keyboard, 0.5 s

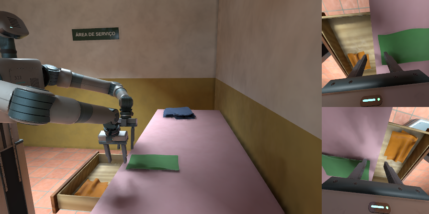R -223 473 918, 2 96 28, -100 0 7, 66. L -213 476 1082, -2 96 -27, 100 0 -7, 66. Base. Camera 1371, 0 22 98, 100 2 0

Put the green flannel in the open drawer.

R> d82 r1 w25 i1 q1 L> d79 w22 i1 q1
